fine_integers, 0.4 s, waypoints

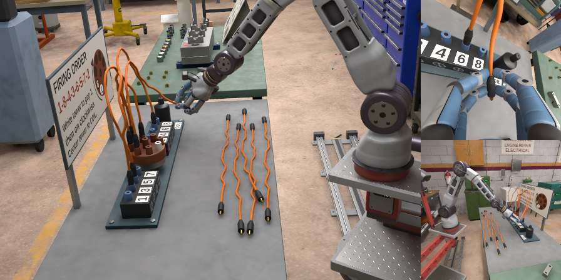R 416 -657 119, 11 -73 -68, -67 -56 48, 3, tips 18 -9 147, 18 10 147, -18 13 146, -18 -13 146. Base. Camera 1684 408 773, -72 -54 -43, -57 82 -8
41625,-65715,11942,22278,-8074,5020,315,1825,-926,14659,1842,989,14686,-1842,1314,14593,-1842,-1267,14569,0,0,0

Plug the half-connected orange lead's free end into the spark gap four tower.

47307,-65164,14373,18309,-9772,9748,0,1821,1758,13090,1842,-2631,12299,-1842,-2232,12427,-1842,2180,12457,-14,-11,3
